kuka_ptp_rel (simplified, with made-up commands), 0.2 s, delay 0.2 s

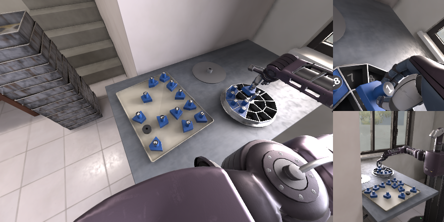R joints 85 101 -94 98 55 -64 69, 353 -594 93, 0 0 -100, 49 -87 0, 18, tips 13 24 104, 20 56 105, 6 55 105, -8 35 50, -18 34 45. Torso joints 623. Base. Head -20 57. Camera 115 -28 510, 51 -18 -84, -34 -94 0

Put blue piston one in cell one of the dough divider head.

PTP_REL {A1 -0.74, A2 -0.18, A3 -1.05, A4 -0.15, A5 -0.68, A6 1.43, A7 1.22}
GRIP(3.6)
